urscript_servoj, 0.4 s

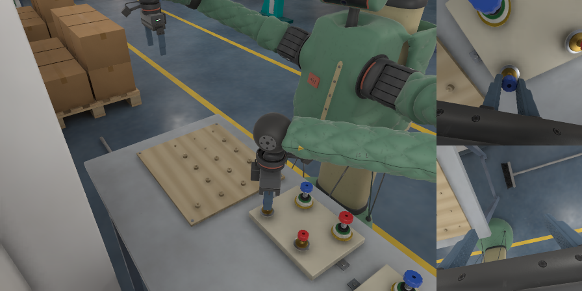R joints 125 64 -100 112 -68 104 -130, 645 -368 1091, 0 0 -100, 0 -100 0, 110. L joints 115 62 -110 120 101 -86 -163, 652 315 890, 0 0 -100, 63 78 0, 23. Torso joints 466. Camera 1048 765 1497, -40 -70 -59, -86 52 -3
servoj([2.1847, 1.1100, -1.7451, 1.9482, -1.1808, 1.8137, -2.2775]) # right
rq_move(0) # right
servoj([2.0114, 1.0884, -1.9168, 2.0950, 1.7633, -1.5097, -2.8520]) # left
rq_move(201) # left
set_torso([0.466])

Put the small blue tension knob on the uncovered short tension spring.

servoj([2.0094, 1.0888, -1.9168, 2.0959, 1.7620, -1.5090, -2.8544]) # left
rq_move(166) # left
